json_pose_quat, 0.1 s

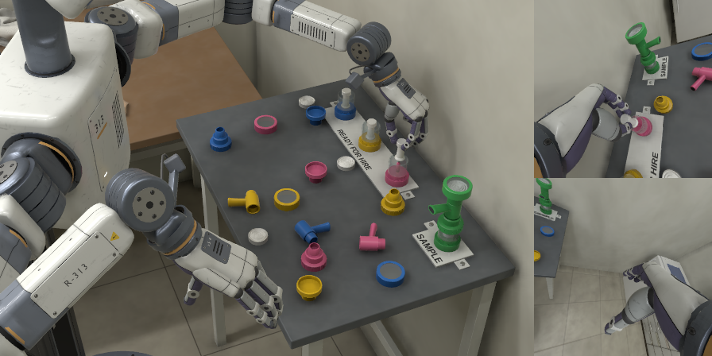R 400 -330 319, 0 0 -100, 100 0 0, 96, tips 15 -12 123, 21 106 124, 4 106 125, -13 107 122, -28 104 102. L 644 318 116, -2 -3 -100, -92 38 1, 14, tips 14 -30 124, 24 -56 126, 6 -60 125, -10 -43 56, -22 -41 51. Base. Camera 561 -1046 1186, -11 74 -66, 99 14 -1
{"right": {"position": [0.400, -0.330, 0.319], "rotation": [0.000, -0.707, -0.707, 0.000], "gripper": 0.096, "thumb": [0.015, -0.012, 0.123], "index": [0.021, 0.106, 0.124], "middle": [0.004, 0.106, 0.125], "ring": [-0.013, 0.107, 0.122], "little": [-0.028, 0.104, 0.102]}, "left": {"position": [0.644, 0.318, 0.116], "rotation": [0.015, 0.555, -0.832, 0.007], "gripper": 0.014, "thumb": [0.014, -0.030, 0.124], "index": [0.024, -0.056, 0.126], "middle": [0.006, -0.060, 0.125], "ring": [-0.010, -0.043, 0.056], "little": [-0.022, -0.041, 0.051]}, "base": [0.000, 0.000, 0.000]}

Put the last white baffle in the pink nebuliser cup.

{"left": {"position": [0.644, 0.318, 0.110], "gripper": 0.000, "thumb": [0.017, -0.043, 0.121], "index": [0.022, -0.047, 0.122], "middle": [0.006, -0.055, 0.123], "little": [-0.021, -0.041, 0.051]}}
